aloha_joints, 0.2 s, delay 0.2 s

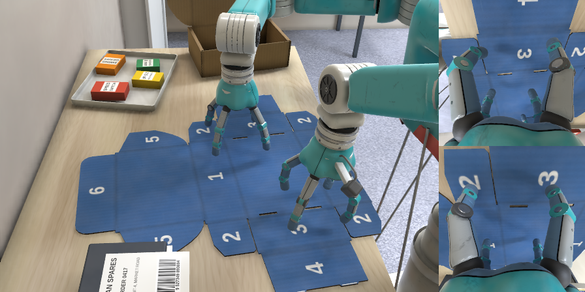R joints 81 48 -63 96 88 -95 -67, 491 -168 31, -1 1 -100, -66 75 2, 126, tips 0 -71 123, 70 0 124, 0 71 124, -71 0 124. L joints 118 40 -103 109 -76 61 127, 420 63 45, 10 -2 -99, 76 65 7, 112, tips 0 72 124, 55 0 123, 0 -54 123, -53 0 123. Torso joints 307. Base. Camera 698 552 573, -18 -77 -61, -97 23 0
[2.064, 0.692, -1.802, 1.906, -1.321, 1.063, 2.217, 0.89, 0.000, 0.072, 0.124, 0.055, 0.000, 0.123, 0.000, -0.054, 0.123, -0.053, 0.000, 0.123, 1.412, 0.832, -1.101, 1.680, 1.534, -1.651, -1.168, 1.00, 0.000, -0.071, 0.123, 0.070, 0.000, 0.124, 0.000, 0.071, 0.124, -0.071, 0.000, 0.124, 0.307, 0.000, 0.000, 0.000]

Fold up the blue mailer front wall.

[2.063, 0.692, -1.801, 1.909, -1.320, 1.062, 2.219, 0.58, 0.000, 0.049, 0.127, 0.025, 0.000, 0.120, 0.000, -0.023, 0.119, -0.023, 0.000, 0.119, 1.413, 0.831, -1.101, 1.681, 1.532, -1.650, -1.165, 1.00, 0.000, -0.072, 0.123, 0.072, 0.000, 0.123, 0.000, 0.072, 0.123, -0.072, 0.000, 0.123, 0.307, 0.000, 0.000, 0.000]
